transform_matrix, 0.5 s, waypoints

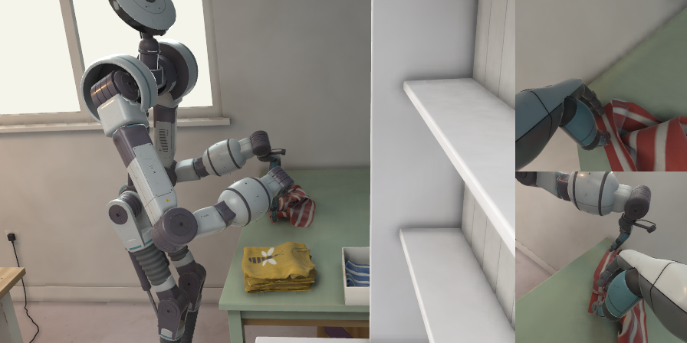R 426 124 807, -5 19 -98, -28 94 20, 37, tips 21 30 153, 30 86 155, 6 87 155. L 350 465 801, 0 2 -100, 0 -100 -2, 39, tips 22 -28 153, 30 -87 154, 6 -88 154. Base. Camera 907 -1690 1685, -26 90 -35, 96 26 -7
right matrix: -0.958 -0.280 -0.055 0.426 -0.286 0.938 0.194 0.124 -0.003 0.202 -0.979 0.807; gripper: 0.037; thumb: 0.021 0.030 0.153; index: 0.030 0.086 0.155; middle: 0.006 0.087 0.155
left matrix: 1.000 -0.004 -0.003 0.350 -0.003 -1.000 0.022 0.465 -0.004 -0.022 -1.000 0.801; gripper: 0.039; thumb: 0.022 -0.028 0.153; index: 0.030 -0.087 0.154; middle: 0.006 -0.088 0.154
base: 0.000 0.000 0.000

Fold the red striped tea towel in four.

right matrix: -0.958 -0.280 -0.058 0.426 -0.286 0.938 0.198 0.124 -0.001 0.206 -0.979 0.804; gripper: 0.040; thumb: 0.022 0.027 0.154; index: 0.030 0.087 0.154; middle: 0.006 0.087 0.154
left matrix: 1.000 -0.003 -0.005 0.350 -0.003 -1.000 0.028 0.466 -0.005 -0.028 -1.000 0.799; gripper: 0.022; thumb: 0.021 -0.036 0.153; index: 0.030 -0.077 0.154; middle: 0.006 -0.080 0.154
